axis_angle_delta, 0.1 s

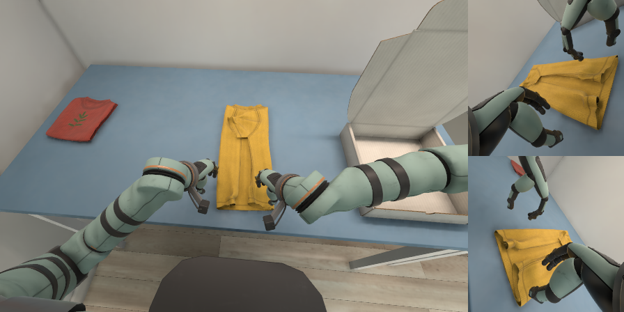R 350 -53 66, 0 1 -100, 88 48 0, 42, tips 12 12 104, 18 67 106, 3 67 105. L 368 105 65, 0 0 -100, -94 35 0, 42, tips 12 -12 104, 18 -67 105, 3 -67 105. Base. Head 5 50. Camera 124 7 573, 55 6 -83, 9 -100 -1

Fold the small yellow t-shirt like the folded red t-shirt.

right position: 0.0 -0.6 -1.3; rotation: -0.31 0.01 -0.95 1.6; gripper: 4.3; thumb: 0.0 0.0 0.0; index: 0.0 0.0 0.0; middle: 0.0 0.1 0.0
left position: -1.6 -2.7 -1.1; rotation: 0.00 0.04 -1.00 1.5; gripper: 4.3; thumb: 0.0 0.1 0.0; index: 0.0 0.0 0.0
base: 0.0 0.0 0.0
head: 0.2 0.0
